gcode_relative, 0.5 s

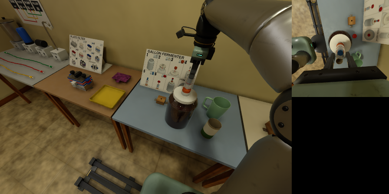R 469 156 367, 0 0 -100, 100 -3 0, 36. Base. Camera 7 181 649, 64 27 -72, 39 -92 0

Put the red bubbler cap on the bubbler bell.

G91 G1 X47.3 Y2.5 Z22.1 A3.0 B1.1 C3.8 S69.4
